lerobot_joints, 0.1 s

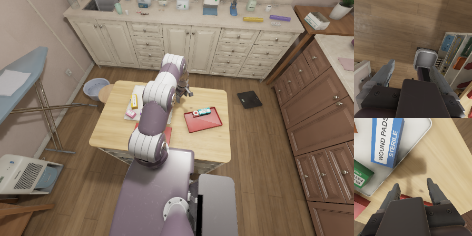R joints 99 63 19 65 -1 32 -63, -15 -667 79, -1 -1 -100, -58 -82 2, 72. L joints 18 23 21 108 0 29 -18, 399 299 244, 0 0 -100, 0 -100 0, 94. Torso joints 878. Base. Head -83 62. Camera -52 -66 885, 6 -47 -88, -99 -12 0
{"right_j1.pos": 98.9, "right_j2.pos": 62.7, "right_j3.pos": 19.4, "right_j4.pos": 65.0, "right_j5.pos": -0.6, "right_j6.pos": 32.0, "right_j7.pos": -63.0, "right_grip.pos": 76, "left_j1.pos": 18.2, "left_j2.pos": 23.1, "left_j3.pos": 20.6, "left_j4.pos": 107.8, "left_j5.pos": 0.0, "left_j6.pos": 28.6, "left_j7.pos": -18.3, "left_grip.pos": 100, "t1.pos": 878.1, "forward.pos": 0.0, "left.pos": 0.0, "turn_left.pos": 0.0, "pan.pos": -83.0, "tilt.pos": 61.7}

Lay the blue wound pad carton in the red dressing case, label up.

{"right_j1.pos": 94.5, "right_j2.pos": 63.7, "right_j3.pos": 18.6, "right_j4.pos": 63.6, "right_j5.pos": -0.1, "right_j6.pos": 33.3, "right_j7.pos": -49.6, "right_grip.pos": 76, "left_j1.pos": 18.2, "left_j2.pos": 23.1, "left_j3.pos": 20.6, "left_j4.pos": 107.7, "left_j5.pos": 0.0, "left_j6.pos": 28.6, "left_j7.pos": -18.3, "left_grip.pos": 100, "t1.pos": 878.1, "forward.pos": 0.0, "left.pos": 0.0, "turn_left.pos": 0.0, "pan.pos": -83.0, "tilt.pos": 61.7}
